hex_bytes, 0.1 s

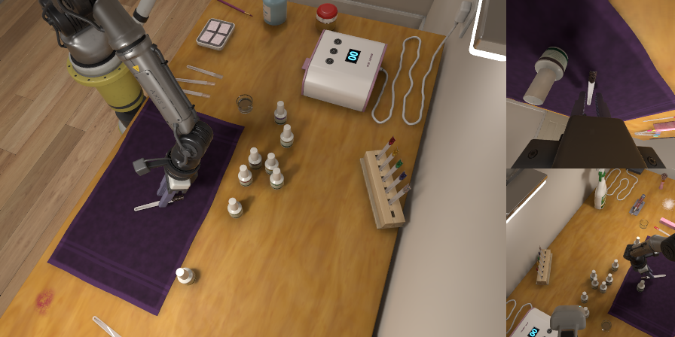R -268 742 297, -51 85 -13, 25 0 -97, 18. Camera 775, -7 89 44, 100 7 0

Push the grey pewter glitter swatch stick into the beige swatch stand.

819800829800800800C54
